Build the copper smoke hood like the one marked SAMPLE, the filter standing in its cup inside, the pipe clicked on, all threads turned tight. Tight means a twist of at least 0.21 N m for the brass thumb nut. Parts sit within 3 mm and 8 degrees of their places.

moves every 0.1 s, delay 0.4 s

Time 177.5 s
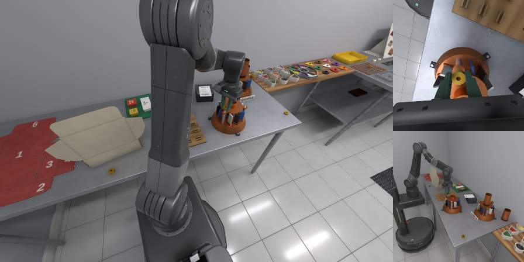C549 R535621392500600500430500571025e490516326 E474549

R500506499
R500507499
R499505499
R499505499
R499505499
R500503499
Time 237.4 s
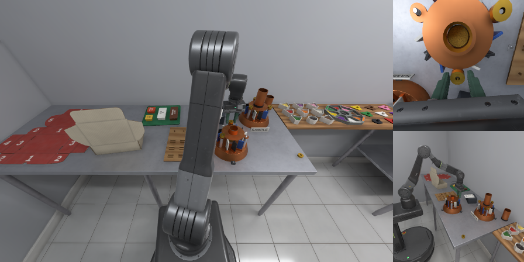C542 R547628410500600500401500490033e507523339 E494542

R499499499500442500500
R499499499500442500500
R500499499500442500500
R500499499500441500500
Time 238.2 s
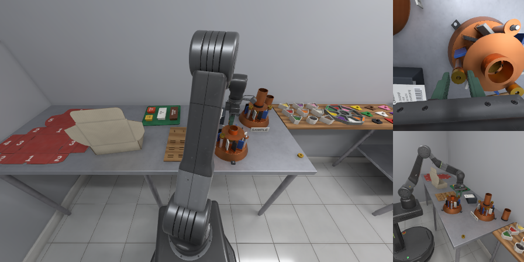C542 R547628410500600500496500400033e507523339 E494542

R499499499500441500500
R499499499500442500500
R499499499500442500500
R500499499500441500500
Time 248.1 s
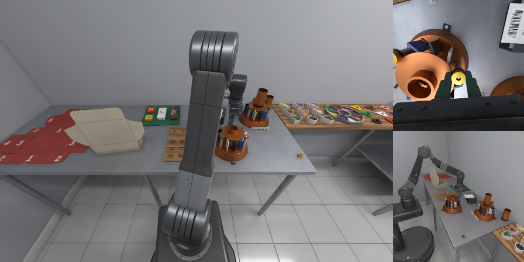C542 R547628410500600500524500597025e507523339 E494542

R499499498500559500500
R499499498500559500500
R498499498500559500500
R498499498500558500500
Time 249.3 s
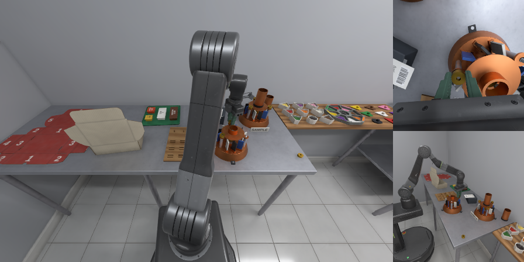C542 R547628410500600500523500403025e507523339 E494542

R498499499500557500500
R498499499501551500500
R498499499501542500500
R498499499500525500500
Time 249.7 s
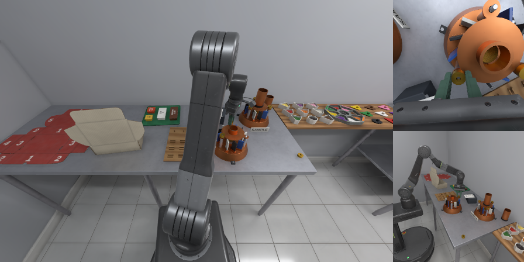C542 R547628410500600500440500420025e507523340 E494542

hold
hold
hold
R498499500500499500508
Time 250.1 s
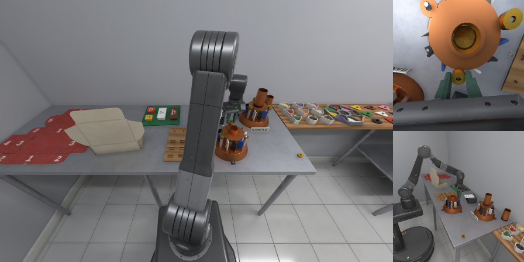C542 R547628409500600500401500489025e507523339 E494542

hold
hold
hold
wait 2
R500499498500492500500
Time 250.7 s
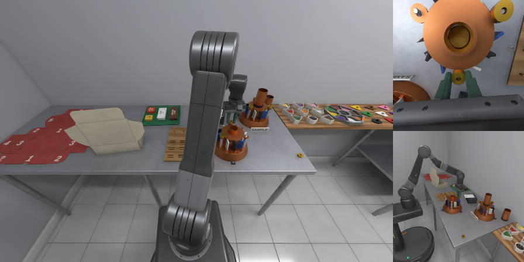C542 R547628409500600500400500492025e507523340 E494542

R500499498500476500500
R499499499501462500500
R499499499501452500500
R499499499500447500500
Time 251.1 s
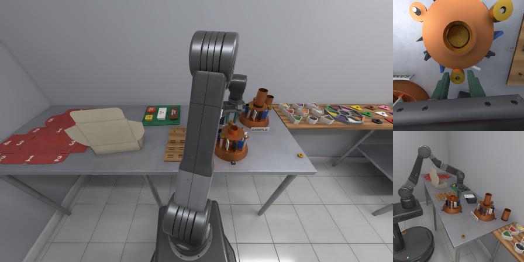C542 R547628410500600500401500490033e508523340 E494542

R500500499500446500500
R500500499500445500500
R499499498500445500500
R499499499500446500500
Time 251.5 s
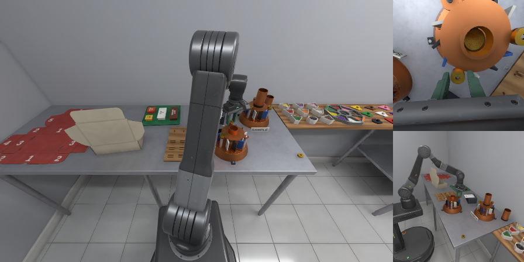C542 R547628410500600500424500434033e507523339 E494542

R499499499500446500500
R500499499500445500500
R500499499500445500500
R499499499500446500500
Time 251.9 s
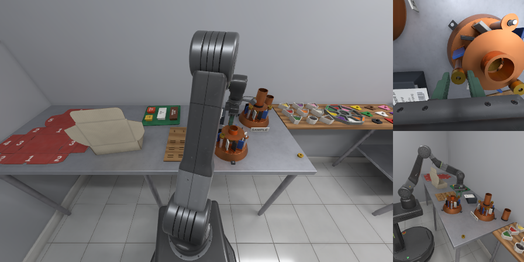C542 R547629410500600500487500401033e508523339 E494542

R499499499500446500500
R499499499500445500500
R500499499501445500500
R500499499501446500500
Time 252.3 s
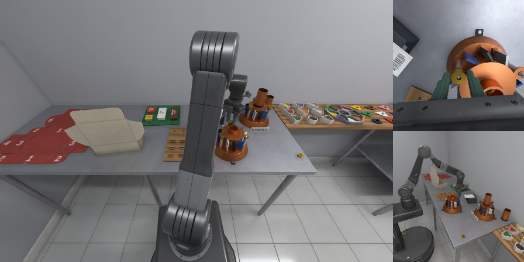C542 R547629410500600500564500423033e508523340 E494542

R499499498500446499500
R499499498500446499500
R499499499500445500500
R500499499500445500500
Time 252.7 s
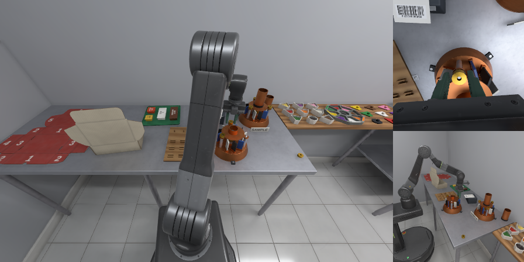C542 R547629410500600500600500495033e508523340 E494542

R500499499500446500500
R499499499500450500500
R499499499500456500500
R499499499500469500487
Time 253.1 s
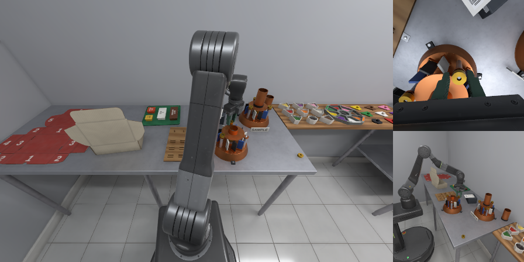C542 R547629410500600500571500570033e508523340 E494542

R500499499500486500500
R500499499501496500500
hold
R499499499
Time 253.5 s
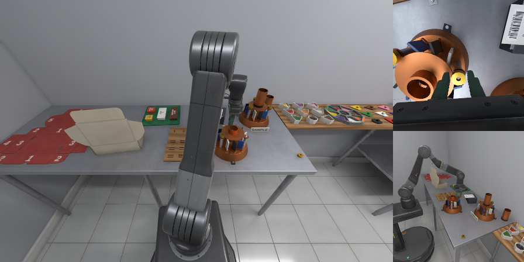C542 R547629410500600500498500600033e508523340 E494542

hold
R499499499500509500500
R499499499500524500500
R499499499500537500500
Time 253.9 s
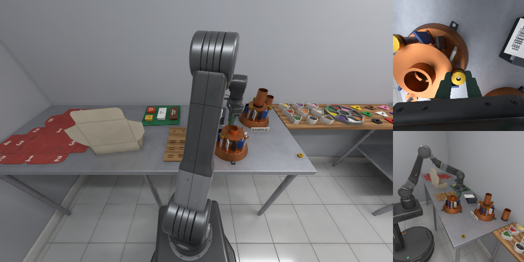C542 R547629410500600500491500600025e508523340 E494542

R499499499500546500500
R499499499500551500500
R499499499500553500500
R499499498500553500500
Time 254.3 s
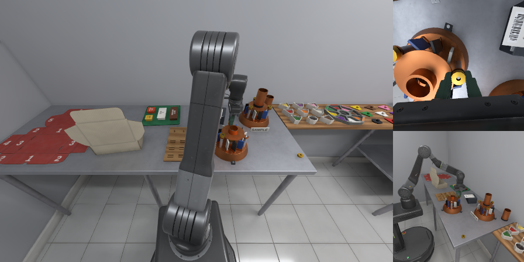C542 R547629410500600500523500597025e508523340 E494542

R499499498500552500500
R499499498500552500500
R499499498500553500500
R498499498500553500500
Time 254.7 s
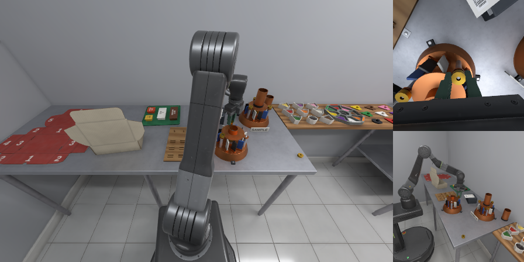C542 R547629410500600500585500552025e508523339 E494542

R498499498500553500500
R498499498500553500500
R498499498500553500500
R498499498500553500500
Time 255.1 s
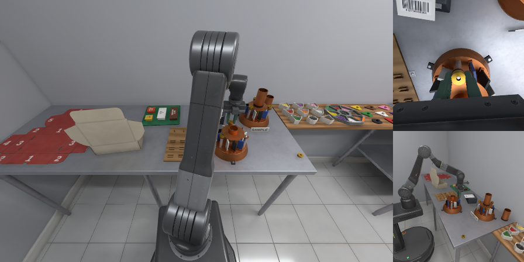C542 R547629410500600500599500485025e508523339 E494542

R498499498500553500500
R498499499500552500500
R498499499500553500500
R498499499500551500500
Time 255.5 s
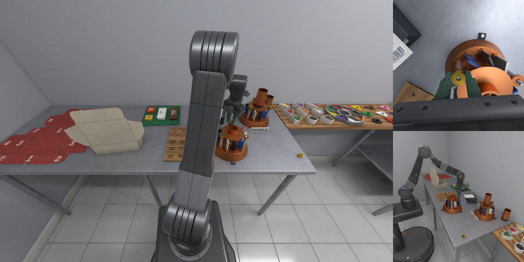C542 R547629410500600500558500419025e507523339 E494542

R499499499500545500500
R500499499500531500500
R500499498501515500500
R499499498
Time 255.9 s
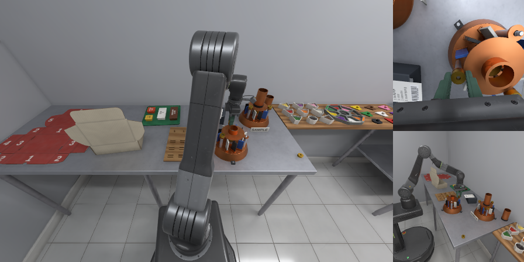C542 R547629410500600500476500403028e508523340 E494542

hold
hold
R499499498500513500500
R499499498500528500500
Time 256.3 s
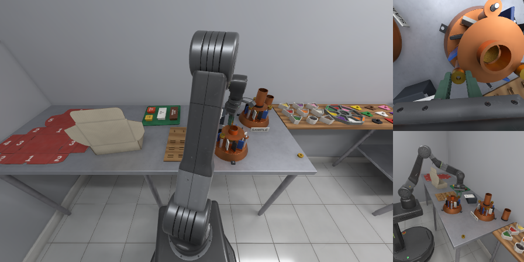C542 R547629410500600500449500414026e508523339 E494542

R499499498500537500500
R499499498500543500500
R499499498500542500500
R499499498500535501500
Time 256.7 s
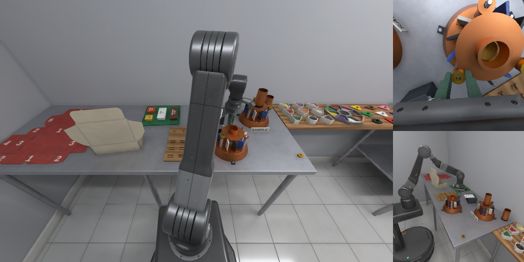C542 R547629410500600500433500425026e507523339 E494542

R498499498500520501500
R498499499500507500500
hold
hold
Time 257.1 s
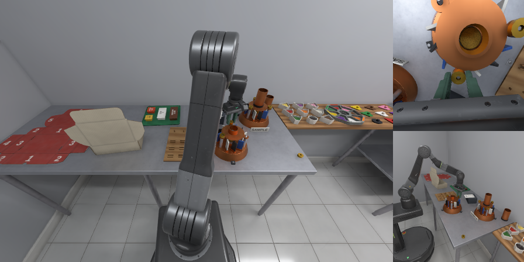C542 R547629410500600501405500469027e507523339 E494542

R498499499500499500510
hold
hold
hold
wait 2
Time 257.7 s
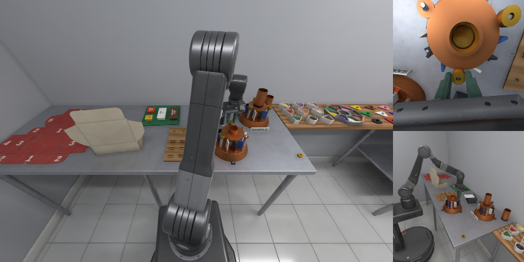C542 R547629410500600500402500481026e507523339 E494542

hold
hold
hold
R500499499
hold
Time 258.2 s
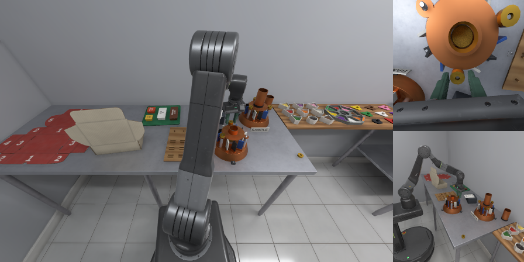C542 R546629410500600500402500480036e507523339 E494542

R500499498
hold
R500499499
hold
R500498499
R500490499
R501481498500499500500
R506471496500495500500
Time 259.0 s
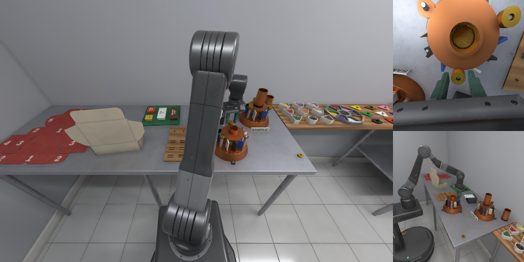C542 R547629410500600500402500480036e508523339 E494542

R515468493500490500507
R528480488500483500500
R540497484500476500500
R548511482500471500500
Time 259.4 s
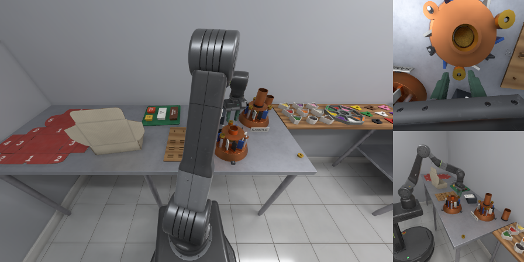C542 R548621409500600500403500477036e507521336 E494542

R551518480500469500500
R553521479500468499500
R553522479500467499500
R553521479500467499500
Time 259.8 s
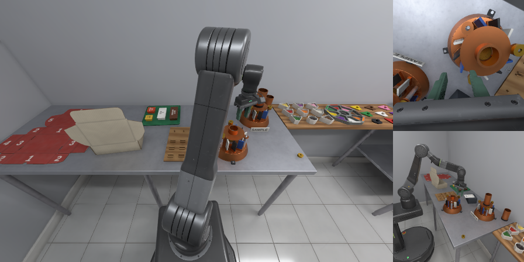C542 R562617404500600500413500451043e511521334 E494542

R552521479500467500500
R552521479500467500500
R553521479500467499500
R553521480500467499500
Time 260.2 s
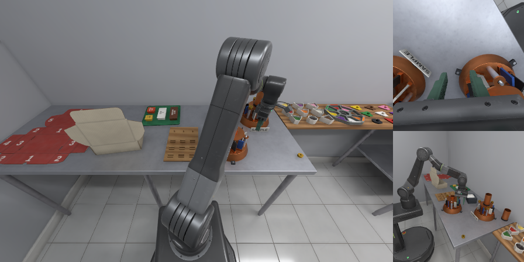C542 R585627395500600500446500416043e524526337 E494542

R552521480500468499500
R552521480500468499500
R550520480500468499500
R544518482500472500500
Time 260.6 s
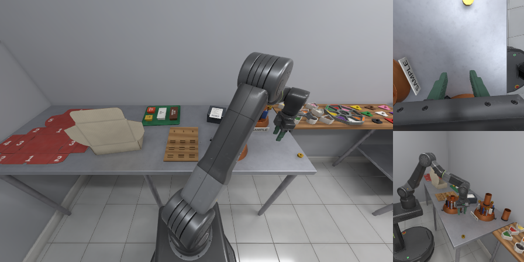C542 R609637386499600500493500400043e539534339 E494542

R537515485500477500500
R526510489501483499500
R516506493501489499500
R507501496500495499500
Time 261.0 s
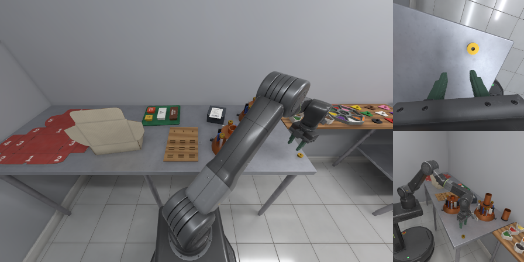C542 R633647377499600500544500410043e558549339 E494542

hold
R499499500
hold
hold
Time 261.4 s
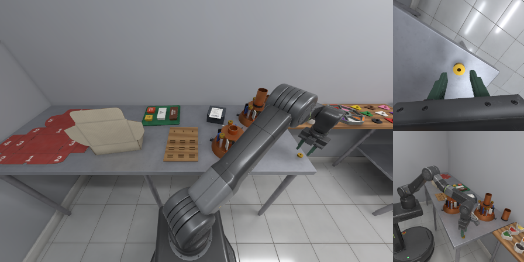C542 R641650373500600500560500420043e563555338 E494542

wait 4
R498508499
R498517499
R498521500
R499517500
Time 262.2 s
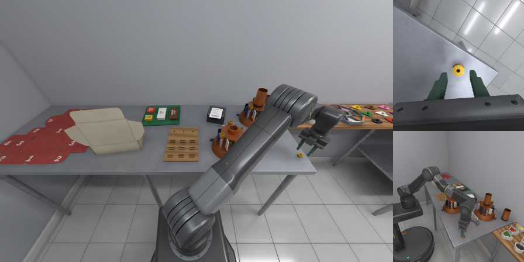C542 R642651373500600500560500420043e563555338 E494542

R499510499
hold
hold
R499498499500500500479
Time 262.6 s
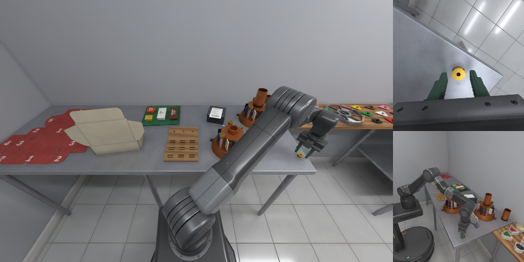C542 R641657373500600500560500420043e565557339 E494542

hold
hold
hold
hold
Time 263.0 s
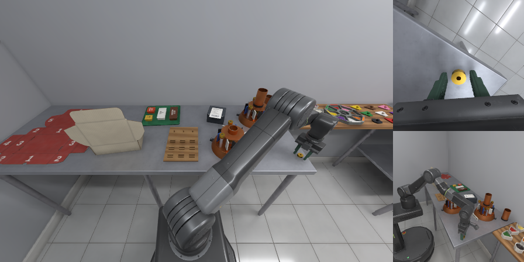C542 R641659373500600500560500420043e565559340 E494542

hold
R499490500500499500500
R496481500500496500500
R488473500500487500500
R480472501500478500500
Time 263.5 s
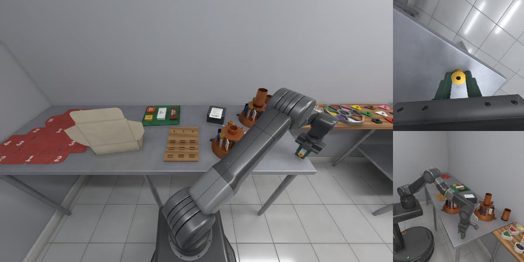C542 R641659373500600500560500420025e565559340 E494542

R474476502500472500500
R472482502500469500500
R471485502500468500500
R470486503500467500500
